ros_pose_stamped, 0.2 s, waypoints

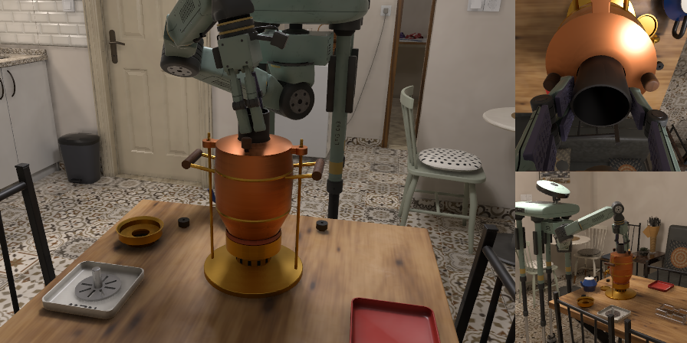R 734 24 320, -1 22 -97, -100 -1 1, 57. Base. Camera 1523 216 522, -91 -22 -35, -23 97 1
pose: {position: {x: 0.7344, y: 0.0237, z: 0.3200}, orientation: {x: -0.707, y: 0.698, z: 0.082, w: 0.077}}
gripper: {position: 0.0573}
base: {forward: 0.0000, left: 0.0000, turn_left: 0.000}

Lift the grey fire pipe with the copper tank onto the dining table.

pose: {position: {x: 0.7327, y: 0.0234, z: 0.3509}, orientation: {x: -0.708, y: 0.697, z: 0.081, w: 0.080}}
gripper: {position: 0.0464}
base: {forward: -0.0001, left: -0.0001, turn_left: 0.000}
